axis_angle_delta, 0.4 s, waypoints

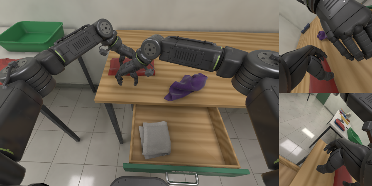R 507 66 907, 0 0 -100, 7 100 0, 50, tips 13 8 104, 18 71 106, 3 71 105, -10 71 102, -23 72 91. L 612 68 906, 0 0 -100, -7 100 0, 50, tips 12 -8 104, 18 -70 106, 3 -71 105, -10 -71 102, -23 -73 92. Base. Head 2 52. Camera 129 3 1324, 61 2 -79, 3 -100 0

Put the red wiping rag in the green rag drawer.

right position: 0.1 0.0 -0.1; rotation: 0.32 0.95 0.04 0.1; gripper: 5.0; thumb: 0.0 0.0 0.0; index: 0.0 0.0 0.0; middle: 0.0 0.0 0.0; ring: 0.0 0.0 0.0; little: 0.0 0.0 0.0
left position: 0.1 0.0 -0.1; rotation: -0.10 0.98 -0.19 0.1; gripper: 5.0; index: 0.0 0.0 0.0; middle: 0.0 0.0 0.0; ring: 0.0 0.0 0.0; little: 0.0 0.0 0.0
base: 4.7 0.3 0.0
